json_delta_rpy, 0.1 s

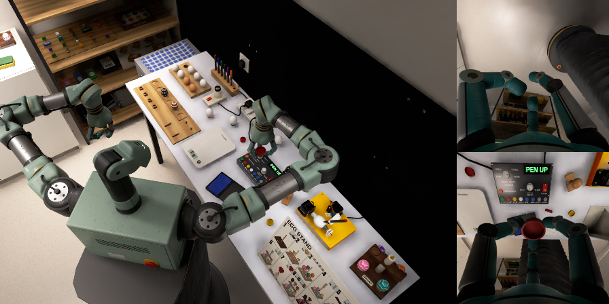R 471 -309 248, 0 0 -100, -96 -27 0, 36, tips 0 -25 147, 23 13 146, -22 13 146. L 418 301 267, 0 0 -100, -1 -100 0, 10, tips 0 0 147, 16 -10 109, -16 -10 108. Base. Camera -346 -342 1362, 57 11 -81, 19 -98 0

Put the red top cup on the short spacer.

{"right": {"grip": 0.14}, "base": {"forward": -22.6, "left": -21.9, "turn_left": 0.0}}
